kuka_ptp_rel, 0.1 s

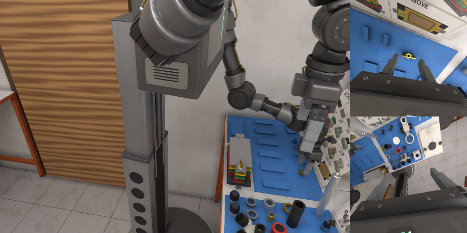R joints 133 34 -123 138 -60 19 -171, 380 -240 481, 0 0 -100, 0 -100 0, 110. L joints 18 -2 -8 68 -10 -86 34, 520 186 43, 0 0 -100, 27 -96 0, 54. Torso joints 929. Base. Camera 267 -738 775, -28 80 -53, 94 34 1

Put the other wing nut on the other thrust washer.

R: PTP_REL {A1 -0.03, A2 -0.01, A3 -0.01, A4 -0.05, A5 0.00, A6 0.00, A7 -0.04}
L: PTP_REL {A1 0.35, A2 0.07, A3 -0.27, A4 -1.74, A5 0.20, A6 1.41, A7 0.00}
